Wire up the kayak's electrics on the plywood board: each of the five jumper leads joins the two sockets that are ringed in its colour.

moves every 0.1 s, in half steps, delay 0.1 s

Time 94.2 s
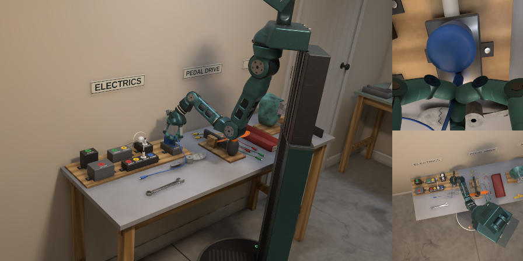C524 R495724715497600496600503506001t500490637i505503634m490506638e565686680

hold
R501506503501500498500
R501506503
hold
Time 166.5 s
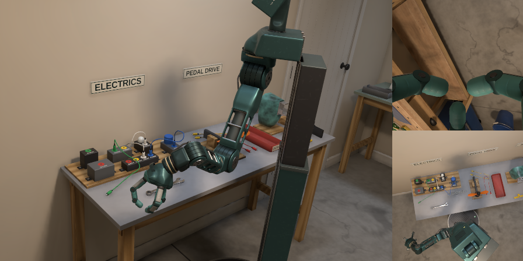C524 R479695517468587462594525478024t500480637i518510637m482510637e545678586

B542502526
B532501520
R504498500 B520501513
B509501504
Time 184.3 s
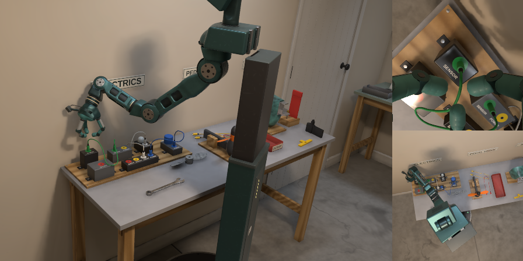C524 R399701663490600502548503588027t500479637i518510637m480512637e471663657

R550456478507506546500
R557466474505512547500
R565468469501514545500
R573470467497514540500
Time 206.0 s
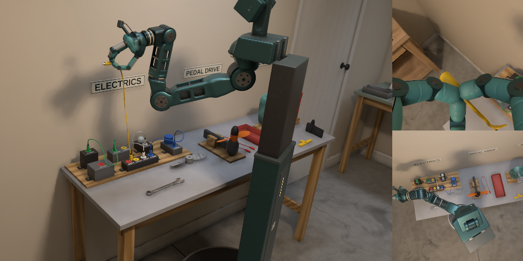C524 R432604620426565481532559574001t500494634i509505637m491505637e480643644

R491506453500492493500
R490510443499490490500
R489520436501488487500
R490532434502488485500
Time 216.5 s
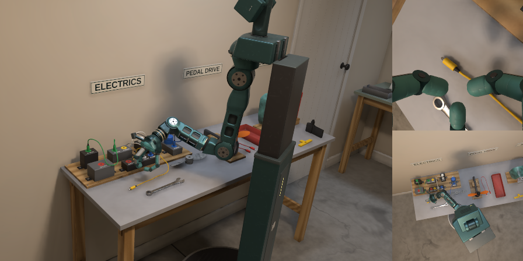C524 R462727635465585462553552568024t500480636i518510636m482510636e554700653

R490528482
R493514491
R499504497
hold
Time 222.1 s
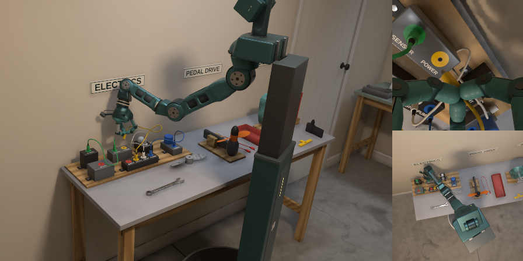C524 R435713695511597521543476587001t500494634i509505637m491505637e497667676

hold
hold
hold
hold
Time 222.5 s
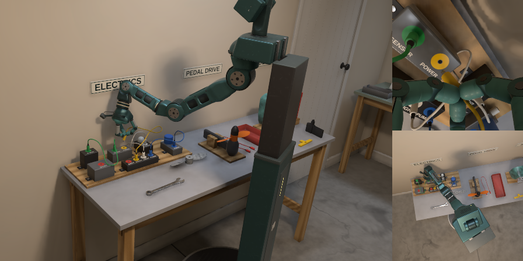C524 R435714695511597521543476587001t500494634i509505637m491505637e497667676

hold
R492520498t500502499i492495494m508495494
R489536496503500499500t500504498i489494492m511494492
R495532497i489493491m511494491
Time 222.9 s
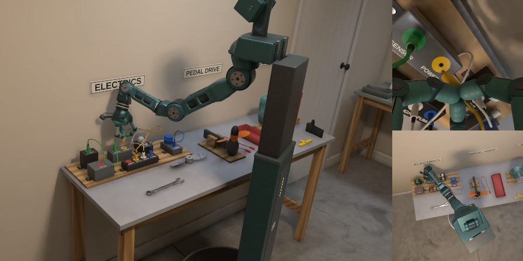C524 R434717695511597521543476587001t500494634i509505637m491505637e497667675

R504520500t500505497
R508514502m512493491
R508510502
R508508502i488493491
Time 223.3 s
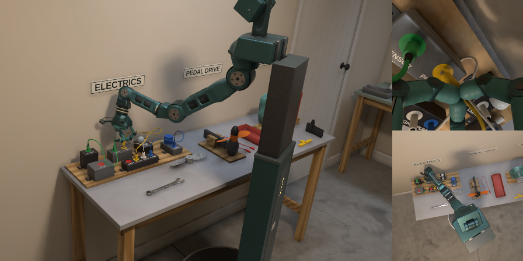C524 R435721695511597522543475587001t500494634i509505637m491505637e498668675

R506508501
R503510499
R500510496
R498508492493500503500
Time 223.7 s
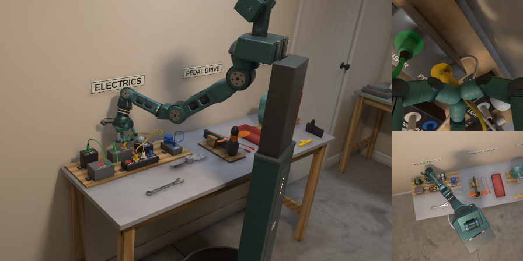C524 R436722695511597522543475587001t500494634i509505637m491505637e499670675

R494504487487500506500
R494502487484500507500
R494504487484500507500
R494504487484500507500
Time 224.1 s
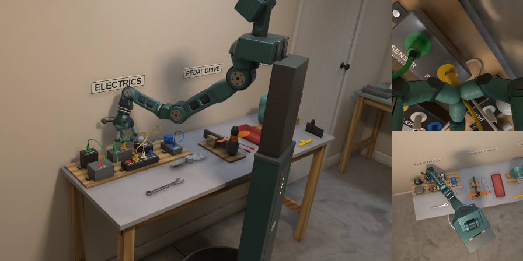C524 R435722694506599514544484588001t500494634i509505637m491505637e500670676

R495506485484498507500
R494506487484498507500
R495506488484500507500
hold
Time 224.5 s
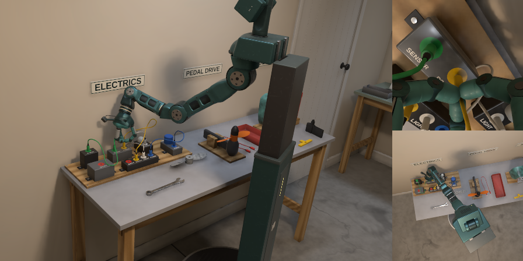C524 R434721691500600502544498590002t500494635i509505637m490506638e501670678

R499506495495500501500
hold
R499506497
hold
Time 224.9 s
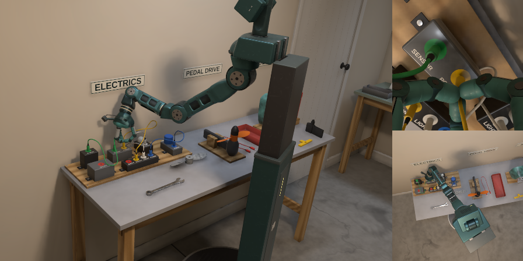C524 R434721690499600500544500590002t500494635i509505637m490506638e501671679

hold
hold
R500508500t500507495i486492488m514492488
R500510500i485491487m515491487
R500514500t500508494
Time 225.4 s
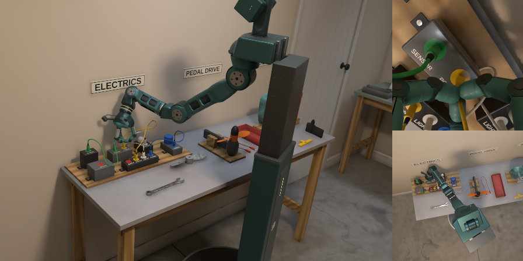C524 R434721691499600500544500590002t500494635i509505637m490506638e501670679

R499520497m516491487
R499524497
R499526497
R501530498
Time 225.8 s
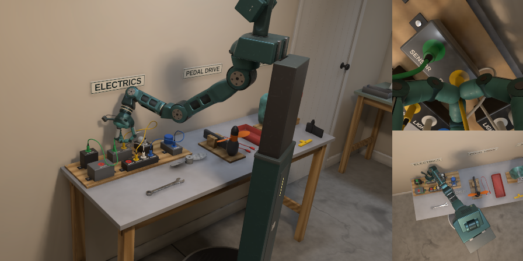C524 R434722691499600500544500590002t500494634i509505637m490506637e501670679

R502532497
R499526497
hold
hold
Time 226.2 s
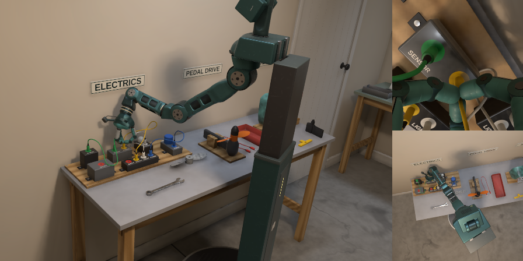C524 R434723691499600500544500590002t500494634i509505637m490506637e501670679

R499512497t500508495i485491488
R498502499500500500500t500503498i490494492m510494492
R498500499t500493501i500500497m500500497
Rt500486503i507504499m493504499
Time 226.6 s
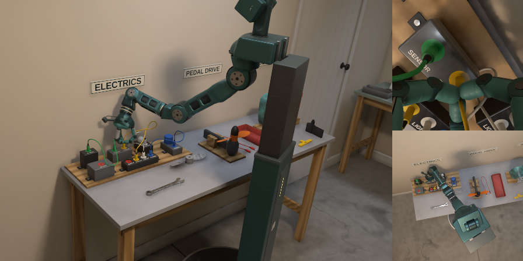C524 R434723691499600501544500590002t500494634i509505637m490506637e502671679

Rt500485503i509505500m492505500
R500496500t500492501i509505501m492505501
R502484501i504502501m496502501
R505466503
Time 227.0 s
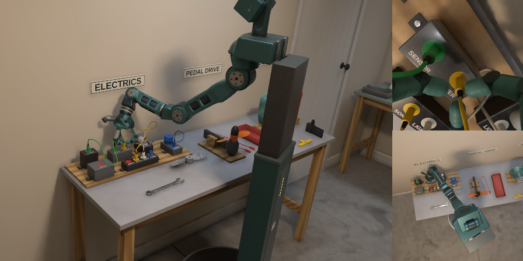C524 R434723691499600501544500590023t500479637i517510636m483510636e502671679

R519450511
R533442522501500503500m501500500
R549448536511494516500
R560458547523488532500
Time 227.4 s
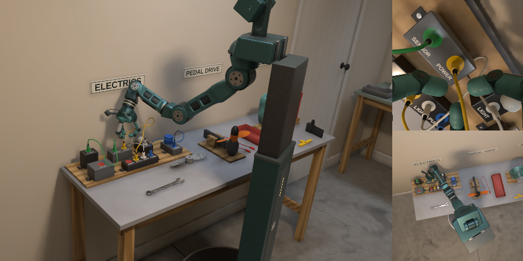C524 R437713693497600501544500590025t500479636i518510637m482510637e504672680

R564468552535488539500
R562476553545488538500
R560482556551488532500
R560484559555486525500
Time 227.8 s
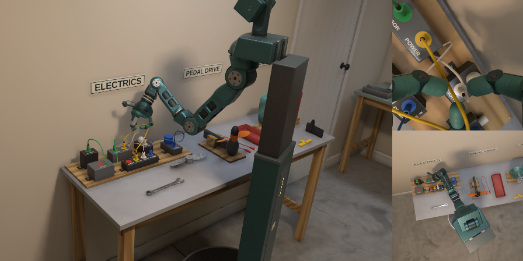C524 R451705706467591527537486592024t500479636i518510637m483510637e524688676

R559486561555484517500
R561490562555482509500
R563492563557480501500
R569488569559480495500m496503500
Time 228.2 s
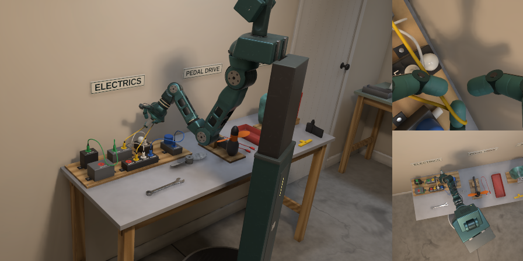C524 R461702717453572551530459586022t500479637i518510637m486508636e535694671

R582484581557480490500t500504498m491505502
R515496509499500502500t500509496i499499500m488507503 B500500500
R500500493492492505500t500506498m494504502 B500500501
R482510480t500501500m499500500
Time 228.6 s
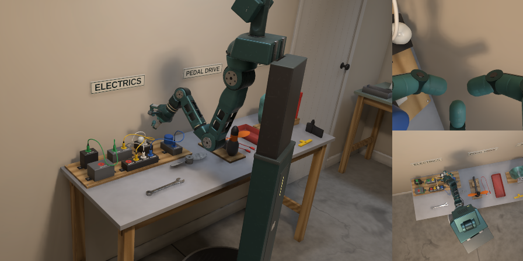C524 R469700726449557564522436574024t500479636i518510637m483510636e542696668

R478508478498496499500m502499500
hold
R498498496
R508498507
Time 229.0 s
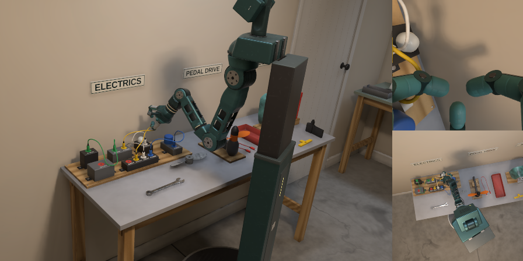C524 R465702721446558561520439576022t500481636i517510637m483510637e542697667

R508500510
hold
R497500498
R497496498t500499500i501500500m499501500
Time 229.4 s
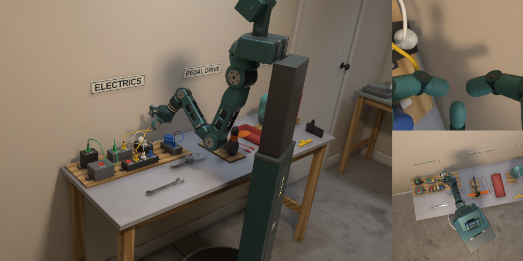C524 R467702723445558560520439577022t500481636i517510637m483510637e542697667

R501472503500502500500
R503444507502500501500
R501422514513496505500
R502412524528494507500
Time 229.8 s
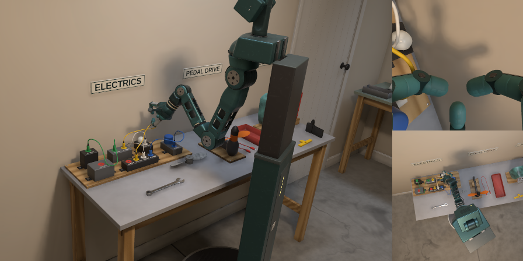C524 R467693723445557561520438576024t500480636i517510637m482510637e538695671

R511412537538494506500
R522420550545494503500
R536434561546496497500
R546444567547498491500
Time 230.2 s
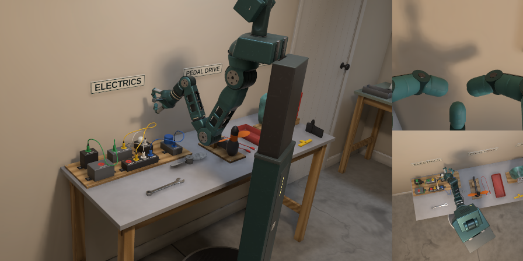C524 R469675733440535572519419556024t500480636i518510637m482510637e537693675

R555454568547500484500
R559464565545500475500
R564470561542500469500
R569474560540500463500
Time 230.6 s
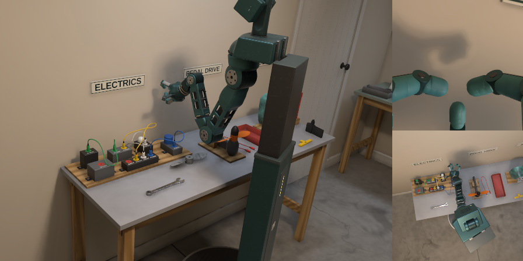C524 R480666746442519579509405530024t500480636i518510637m482510637e539693677

R570480558538500460500
R571484556534502458500
R573486553530502453500
R574486551525502450500
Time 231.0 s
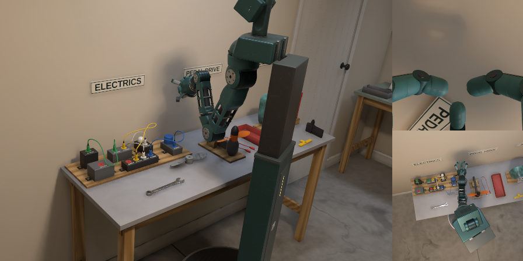C524 R495661759446512583480402502024t500480636i518510637m482510637e542693681

R574488548519502448500
R575490547515502446500
R578492544510504443500
R581494543505504445500
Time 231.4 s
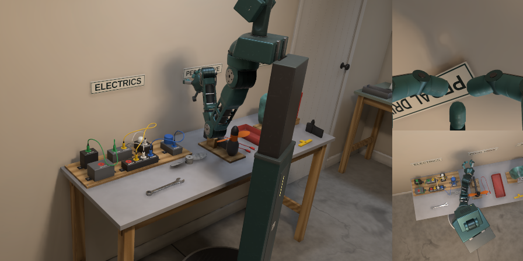C524 R512659769452519586445417487024t500480636i518510637m482510637e543690687

R580496541499504446500
R582496542495506446500
R584498538489506447500
R585502537484506449500
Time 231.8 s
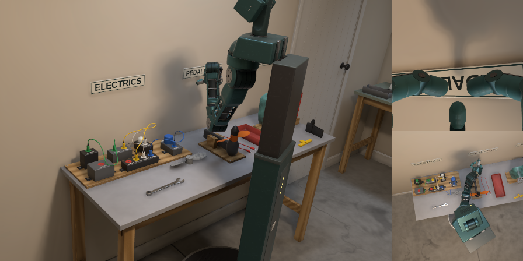C524 R530658779466535587417446489024t500480636i518510637m482510637e545686696

R585508534479506453500
R584514531474506457500
R571532528466504459500
R554546527461500463500
